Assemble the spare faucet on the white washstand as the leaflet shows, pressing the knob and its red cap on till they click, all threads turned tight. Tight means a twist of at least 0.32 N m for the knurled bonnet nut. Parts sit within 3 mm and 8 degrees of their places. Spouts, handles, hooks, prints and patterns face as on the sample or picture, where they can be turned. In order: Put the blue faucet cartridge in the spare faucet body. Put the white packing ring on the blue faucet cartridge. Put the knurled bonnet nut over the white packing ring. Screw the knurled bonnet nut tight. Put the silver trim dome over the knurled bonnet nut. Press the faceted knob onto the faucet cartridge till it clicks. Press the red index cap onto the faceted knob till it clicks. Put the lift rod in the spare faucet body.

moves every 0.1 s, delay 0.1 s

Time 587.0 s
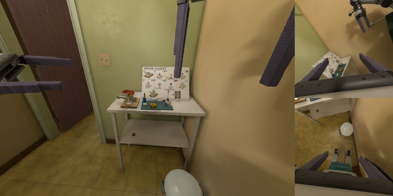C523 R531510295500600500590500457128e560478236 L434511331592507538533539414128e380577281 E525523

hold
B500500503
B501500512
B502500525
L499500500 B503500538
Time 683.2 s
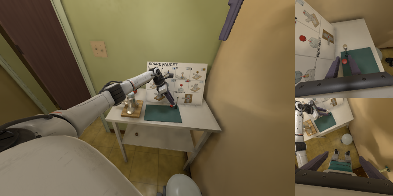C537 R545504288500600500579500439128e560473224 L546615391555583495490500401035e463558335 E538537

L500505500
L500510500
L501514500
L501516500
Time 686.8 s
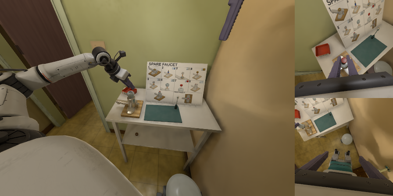C537 R545504288500600500579500439128e561473224 L472582389533583545581500441022e391539314 E538537

L499510501
L500509501
L500505500500499500500
hold
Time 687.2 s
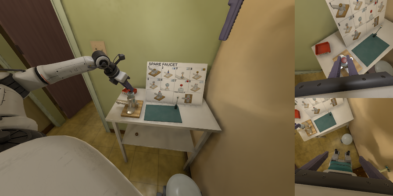C537 R545504288500600500579500439128e560473224 L471586389533583545581500441022e390538313 E538537

hold
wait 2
L501503500
L501506501
L500509501
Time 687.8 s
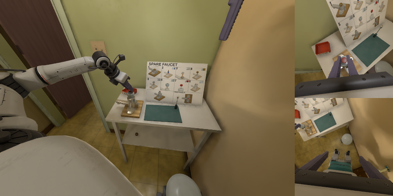C537 R545504288500600500579500439128e560473224 L471586389532583545581500442022e390538313 E538537

L500510500
L500510500
L500515500
L500519500
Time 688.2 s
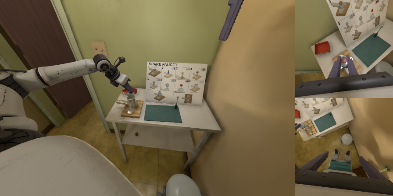C537 R545504288500600500579500439128e561473225 L471588390533582546581500442022e390538313 E538537

L499522500
L499523500
hold
hold
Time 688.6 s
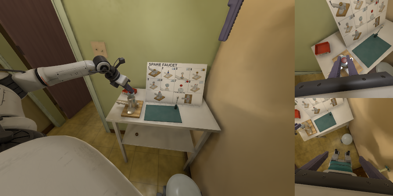C536 R545504288500600501579500439128e561473225 L471589390534581548581501442022e389538313 E538537

L500516500
L500510500
L500505500
L500500500
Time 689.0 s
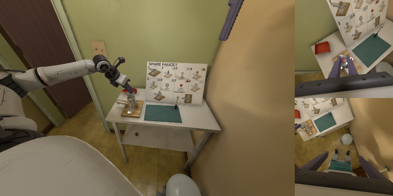C537 R545504288500600500579500439128e561473224 L471588389533582547581500442022e389538312 E538537

L500499500
hold
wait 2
L500499500500501500516
hold
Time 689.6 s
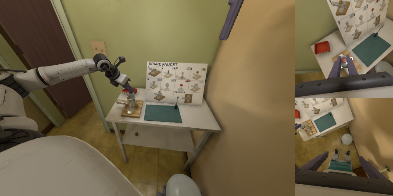C537 R545504288500600500579500439128e560473224 L471588389532583546581500442022e390538312 E538537

hold
hold
hold
hold
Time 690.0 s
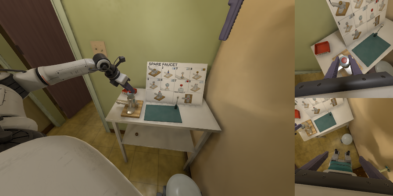C537 R545504288500600500579500439128e560473224 L471588389533583545581500441038e390538312 E538537

L500500499
hold
hold
L500493500
L502487500499500501496
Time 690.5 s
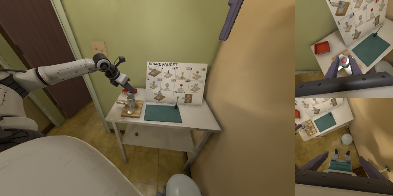C537 R545504288500600500579500439128e560473224 L471588389533583545581500441038e390538312 E538537

L513484500
L525486500498500502500
L538493500496501503500e535518531
L548500500495501504500
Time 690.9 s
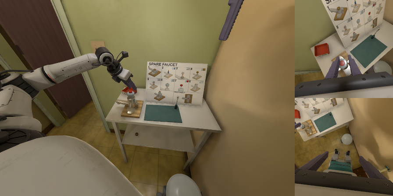C537 R545504288500600500579500439128e561473224 L477582389531584544581500441034e395542318 E538537

L553503500496501504500
L554504500496501503500
L553504500496501503500
L553504499496501503500
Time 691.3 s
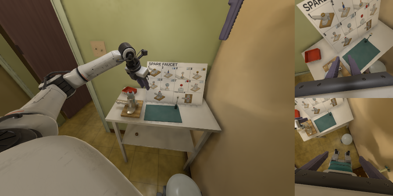C537 R545504288500600500579500439128e560473224 L499583389528589537580500439034e417548332 E538537

L553504500496501503500
L553504500496501503500
L553503499497501503500
L553503500497501503500
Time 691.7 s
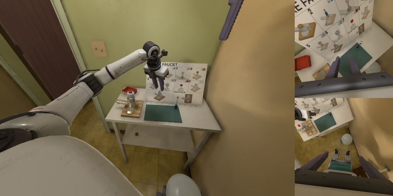C537 R545504288500600500579500439128e560473224 L522584389523593530579500438034e443549338 E538537

L553504500497501503500
L551505500497501502500
L541508500498501501500
L529512501499501501500
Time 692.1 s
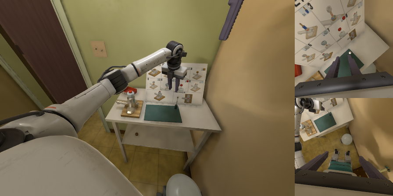C537 R545504288500600500579500439128e560473224 L544586389519595524578500437034e469544336 E538537

L516513501
L506511501
L501509501
L499508501
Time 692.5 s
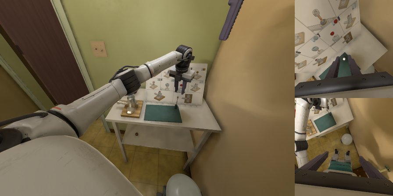C537 R545504288500600500579500439128e560473224 L553591389518596523577501436034e479543332 E538537

hold
hold
hold
L501506500
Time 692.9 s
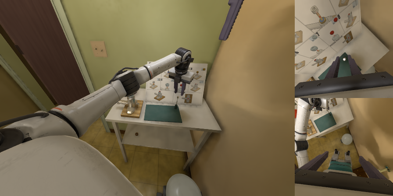C537 R545504288500600500579500439128e560473224 L552593389518596523577500436034e479544333 E538537

L501512500
L501519500
L500521501
L500517501
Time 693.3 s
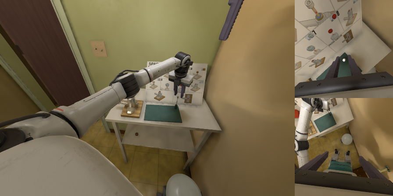C537 R545504288500600500579500439128e560473224 L553599389518596523577500436034e479546333 E538537

L500510500
hold
L500501500
hold
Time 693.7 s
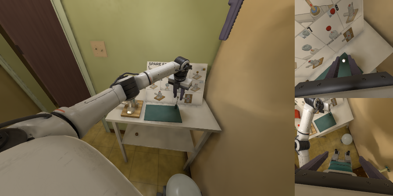C537 R545504288500600500579500439128e560473224 L553603389518596523577500436034e478549332 E538537

L500500500500500500466
hold
hold
hold
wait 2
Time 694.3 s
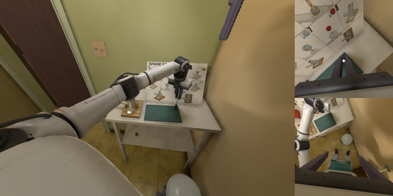C537 R545504288500600500579500439128e560473224 L553603389518596523577500436012e478549332 E538537

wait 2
L500493500
L500485500
L500473500
L498466500500501500500
L489467499500506500500
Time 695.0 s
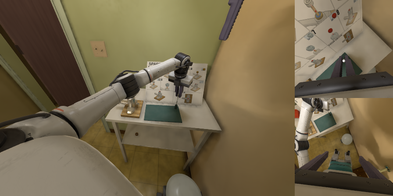C537 R545504288500600500579500439128e560473224 L553597389518596523577500436012e479546333 E538537

L477475499500510500500
L462486500500514500500
L452493499499517500500
L447497498499518500500
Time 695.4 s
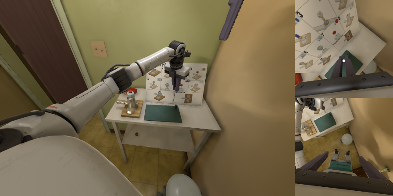C537 R545504288500600500579500439128e560473224 L543585389522595521568501426012e468543337 E538537

L447497498499518501500
L447497498499518501500
L446497499499518501500
L446497499499517500500
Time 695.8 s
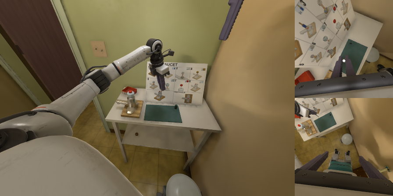C537 R545504288500600500579500439128e560473224 L521584388526596514545501411012e445546339 E538537

L447496498499516500500
L447497498500516501500
L450498499500516501500
L459503499499512500500
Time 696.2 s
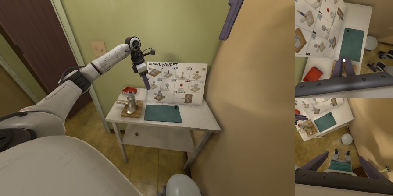C537 R545504288500600500579500439128e560473224 L497582387529596507522501402012e426546335 E538537

L470507499499508500500
L484511499
L495511500
L499510500
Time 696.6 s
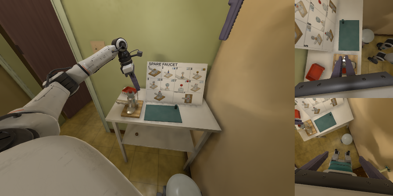C537 R545504288500600500579500439128e561473224 L484585387529596503509500400012e417546332 E538537

L500507500
L500504500
hold
hold
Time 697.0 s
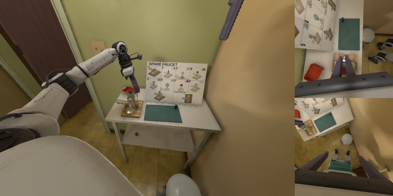C537 R545504288500600500579500439128e560473224 L483588387529596503509500400012e416547332 E538537

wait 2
L501501501
L501503501
L500505500
L499505500
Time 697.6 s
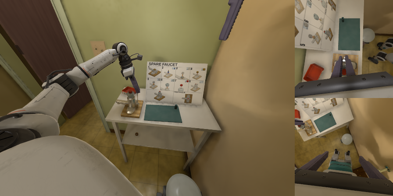C537 R545504288500600500579500439128e560473224 L484589387529596503509500400012e416547332 E538537

L500505500
L500505500
L500505500
L500505500
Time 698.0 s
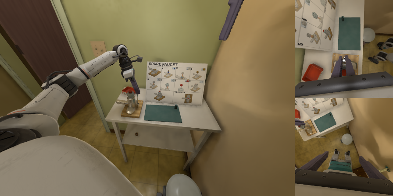C537 R545504288500600500579500439128e560473224 L483591387529596503509500400012e416548331 E538537

L500505500
L500506501
L499505501
L499505501501500500500
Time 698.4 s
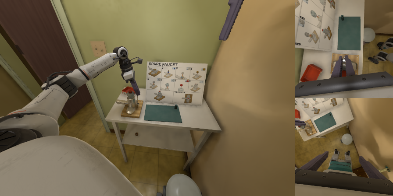C537 R545504288500600500579500439128e560473224 L484594387529596502509500400012e415548331 E538537

L500505501
L500505501
L500505501
L500505501
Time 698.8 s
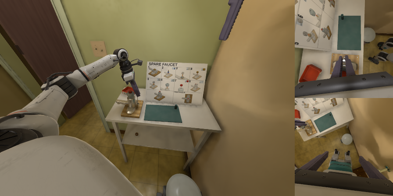C537 R545504288500600500579500439128e560473224 L484596387529596502509500400012e415549331 E538537

L499505501
L499505501
L500506501
L500506501
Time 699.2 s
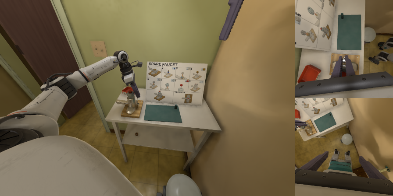C537 R545504288500600500579500439128e560473224 L483598387529596502509500400012e414550331 E538537

L500505501
L499505501
L499505501
L499507501
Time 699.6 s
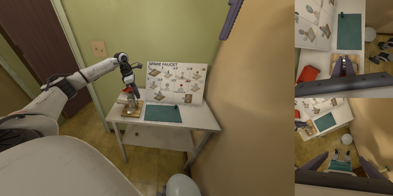C537 R545504288500600500579500439128e560473224 L483600387529596502509500400012e414550330 E538537

L500500501500500500500
hold
hold
hold
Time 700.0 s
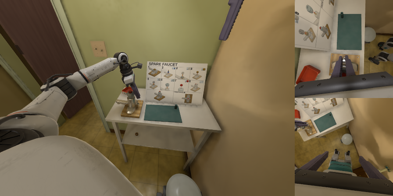C537 R545504288500600500579500439128e560473224 L483600387530595502509499400012e414550330 E538537

hold
hold
L500501501501500501511
hold
hold
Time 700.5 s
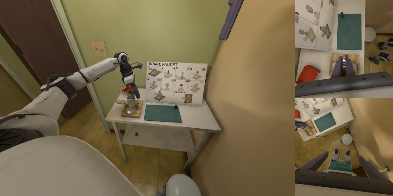C537 R545504288500600500579500439128e560473224 L483600387529596502509500400012e414550330 E538537

hold
hold
hold
hold
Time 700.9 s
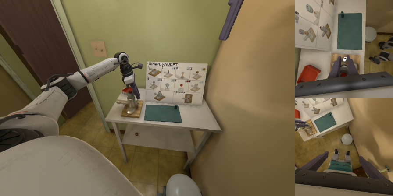C537 R545504288500600500579500439128e560473224 L483600387529596503509500400023e414550330 E538537

hold
L500493500
L499483500
L499469497
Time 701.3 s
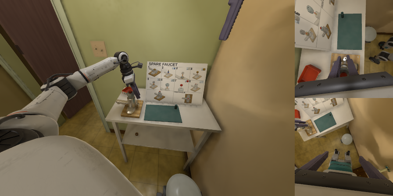C537 R545504288500600500579500439128e560473224 L483598387529596503509501400023e414550330 E538537

L498459491
L495458478
L491463466500500500537
L490471463
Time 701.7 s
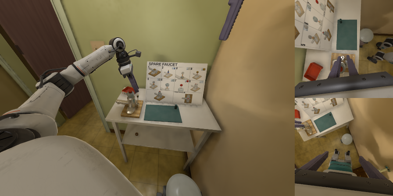C537 R545504288500600500579500439128e560473224 L482581380529596504509501400023e413546330 E538537

L491479465
L493487474
L496493484
L498497493
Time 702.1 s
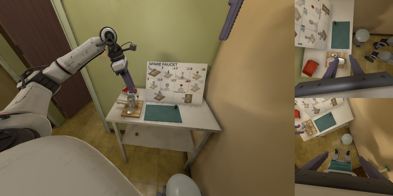C537 R545504288500600500579500439128e560473224 L478573367529596504509502400056e405542326 E538537

L500499498
hold
hold
L500500500
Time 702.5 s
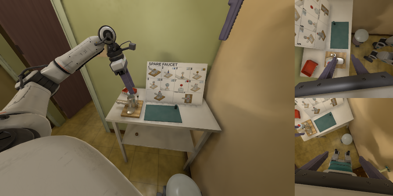C537 R545504288500600500579500439128e560473224 L478572366529596503509501400060e404542325 E538537

hold
hold
hold
hold
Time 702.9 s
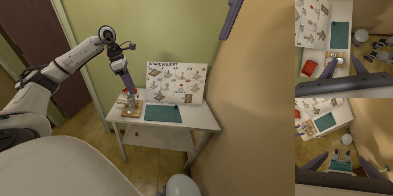C537 R545504288500600500579500439128e560473224 L478572366529596503509501400060e404542325 E538537

done
